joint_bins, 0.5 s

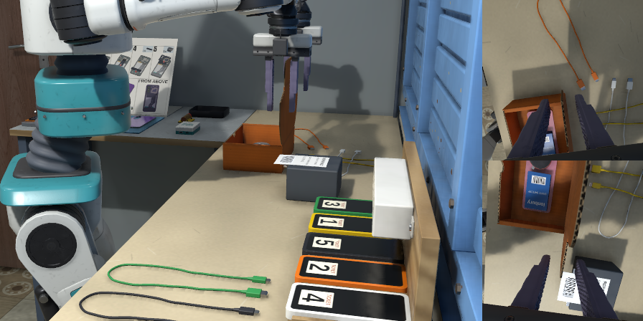R joints 99 16 -95 83 -81 89 3, 486 -40 178, 0 0 -100, 90 -44 0, 40. L joints 107 20 -123 50 -60 81 -93, 617 231 179, 0 0 -100, 90 -44 0, 40. Torso joints 374. Base. Camera 69 -1336 441, 23 93 -28, 97 -24 0

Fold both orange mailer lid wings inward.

129 128 124 128 129 125 128 0 126 128 128 128 127 126 128 0 129 128 128 128
